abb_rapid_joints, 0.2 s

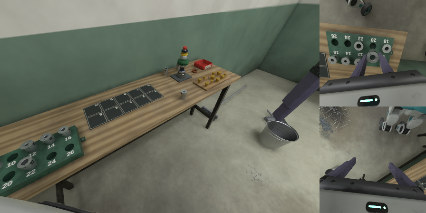R joints 134 58 -110 105 -64 102 -134, 400 -299 326, 0 0 -100, 0 100 0, 128. L joints 87 122 -87 104 91 -90 43, 181 626 141, 0 0 -100, -87 48 0, 44. Torso joints 368. Base. Camera 150 17 541, 70 15 -70, 21 -98 0
T_ROB_R: MoveAbsJ [134.2,58.4,-109.7,105.1,-63.5,102.1,-134.4], vmax, fine, tool0;
T_ROB_R: g_MoveTo 128.0;
T_ROB_L: MoveAbsJ [87.1,122.2,-87.5,104.4,91.4,-89.8,43.2], vmax, fine, tool0;
T_ROB_L: g_MoveTo 43.6;
Set_torso [368.0];
Set_base [0.0,0.0,0.0];

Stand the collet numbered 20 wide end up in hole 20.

T_ROB_R: MoveAbsJ [134.2,58.5,-109.7,105.2,-63.5,102.1,-134.4], vmax, fine, tool0;
T_ROB_L: MoveAbsJ [86.8,124.3,-90.6,107.3,90.7,-86.5,44.1], vmax, fine, tool0;
T_ROB_L: g_MoveTo 33.6;
Set_base [0.2,-0.1,0.0];
